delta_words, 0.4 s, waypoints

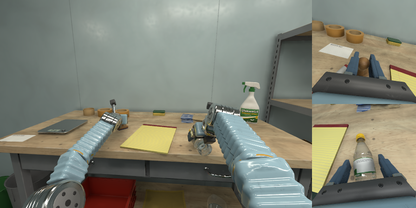R 189 262 567, -3 64 76, 100 0 3, 77. L -197 240 790, -1 21 98, 100 1 1, 30. Camera 1208, 0 20 98, 100 0 0

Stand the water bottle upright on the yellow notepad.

R down 18 away 27 tipnear 16 tipright 1 L down 1 away 1 tipaway 0 close 30
